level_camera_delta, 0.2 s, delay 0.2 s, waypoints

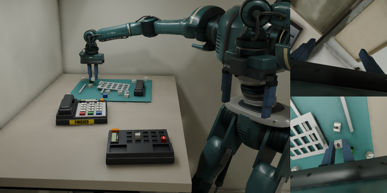R -261 444 1641, 1 100 0, -98 1 18, 19. L 234 259 726, 0 100 0, 53 0 -85, 110. Base. Camera 497, 0 32 95, 100 -1 0

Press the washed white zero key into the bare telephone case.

R536476423500514500481 L500500500 B500500500
